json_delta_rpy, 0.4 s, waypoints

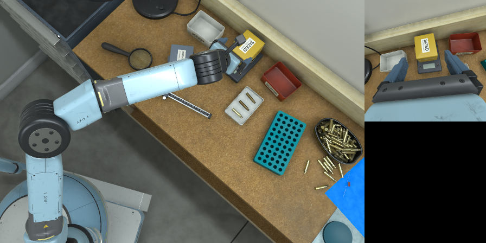R 563 790 169, 34 66 -67, 89 -46 0, 94. Camera 513 283 1110, -6 24 -97, 96 27 1

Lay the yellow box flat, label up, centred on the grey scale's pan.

{"done": true}
